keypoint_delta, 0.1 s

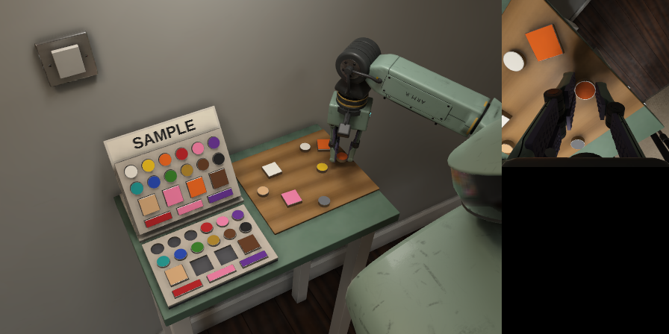R 199 782 808, 0 100 0, 95 0 -31, 24. Base. Camera 833, -1 72 70, 100 1 0

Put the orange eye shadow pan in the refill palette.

R474492473505500498494500502
